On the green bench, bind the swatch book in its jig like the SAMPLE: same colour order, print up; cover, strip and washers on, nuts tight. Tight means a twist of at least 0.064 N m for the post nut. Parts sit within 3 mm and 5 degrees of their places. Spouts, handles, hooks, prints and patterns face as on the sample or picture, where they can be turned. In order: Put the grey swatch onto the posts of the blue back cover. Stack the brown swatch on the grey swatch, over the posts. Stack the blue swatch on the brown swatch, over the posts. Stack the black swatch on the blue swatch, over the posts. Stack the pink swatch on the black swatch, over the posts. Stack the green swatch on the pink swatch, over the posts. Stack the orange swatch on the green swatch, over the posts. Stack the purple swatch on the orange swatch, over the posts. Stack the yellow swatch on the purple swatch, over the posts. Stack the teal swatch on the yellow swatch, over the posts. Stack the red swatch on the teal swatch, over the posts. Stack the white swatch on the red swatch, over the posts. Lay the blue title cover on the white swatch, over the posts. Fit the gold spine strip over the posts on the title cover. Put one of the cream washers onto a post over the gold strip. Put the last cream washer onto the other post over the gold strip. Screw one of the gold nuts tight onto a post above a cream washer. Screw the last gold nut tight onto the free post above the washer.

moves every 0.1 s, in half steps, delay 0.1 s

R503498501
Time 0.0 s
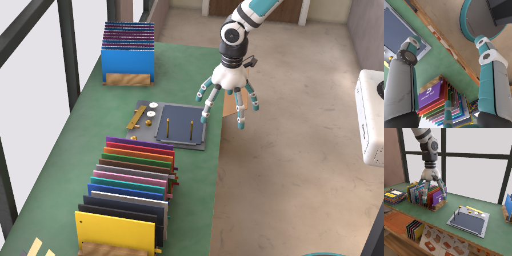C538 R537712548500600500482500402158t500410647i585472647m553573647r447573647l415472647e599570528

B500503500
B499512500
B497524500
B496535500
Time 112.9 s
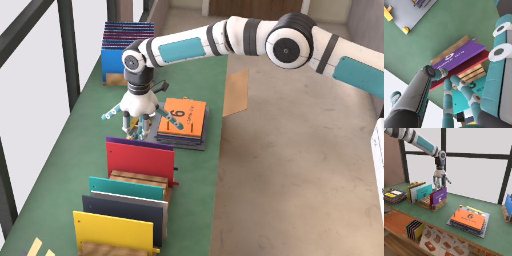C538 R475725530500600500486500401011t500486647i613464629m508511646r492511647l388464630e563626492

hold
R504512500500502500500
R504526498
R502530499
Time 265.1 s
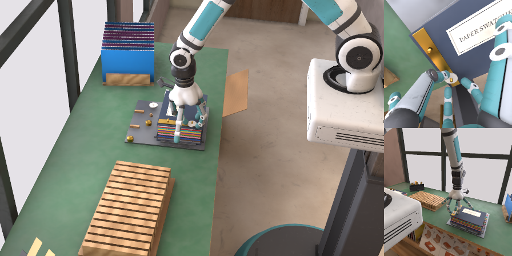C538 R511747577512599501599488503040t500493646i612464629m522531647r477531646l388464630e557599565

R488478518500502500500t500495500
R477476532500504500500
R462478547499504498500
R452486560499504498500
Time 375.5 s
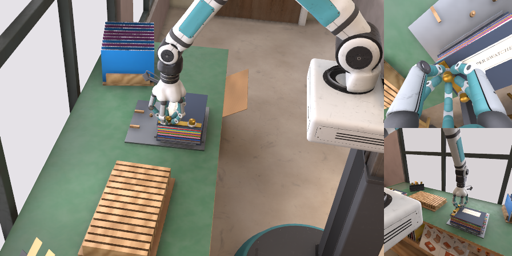C538 R494746579500600500600500497029t500477646i521493646m513518646r488519646l479492646e555603566

R503482501i501500500l499500500
R501482502
hold
hold
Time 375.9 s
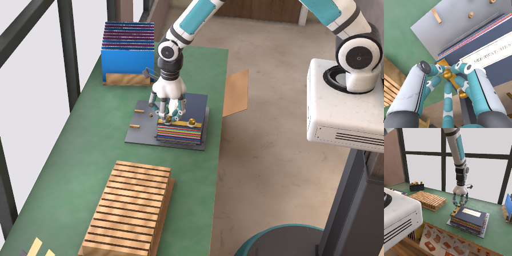C538 R494743579500600500600500497031t500476647i522493646m514519646r487519646l478492647e556601565

hold
hold
R503500501500498500500
R502504499500472500500
R502508499500440500500
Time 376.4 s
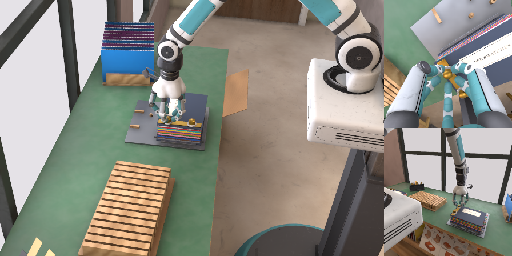C538 R494744579500600500600500506031t500476647i522493646m514519646r487519646l478492647e556601565

R502510499500414500500
R503510501501400502500
R503506501501396502500
R503502501500398500500
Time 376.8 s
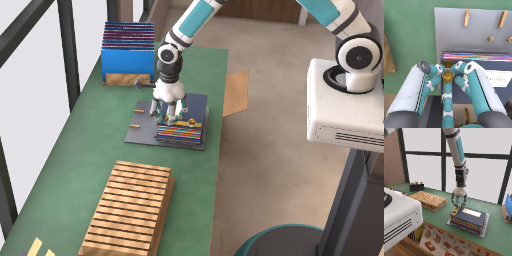C538 R494746579500600500579500562031t500476647i522493646m514519646r487519646l478492647e555602565

R501498502500398500500
R501498502500398500500
R503498501500408500500
R503498501500424500500
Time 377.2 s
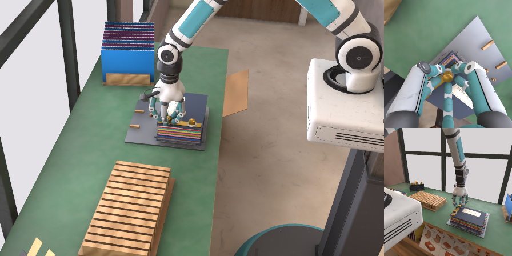C538 R494746579500600500514500599031t500476647i522493646m514519646r487519646l478492647e555603565

R503498501498452501500
hold
R503498501500498500500
hold
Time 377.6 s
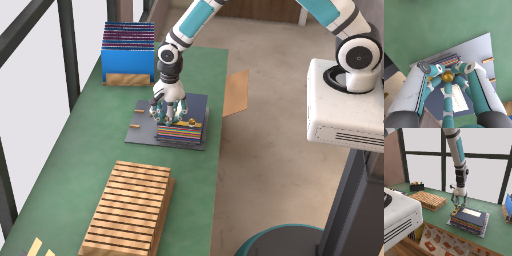C538 R494746579500600500485500599031t500476647i522493646m514519646r487519646l478492647e555603566

hold
Rt500501500r500499500l501501500
R501498502500504500500t500505500i496501500m498497500r502496500l504502500
R501498502500508500500l505502500
R502498499500514500500t500505500i496501500m497496500r503496500l505501500
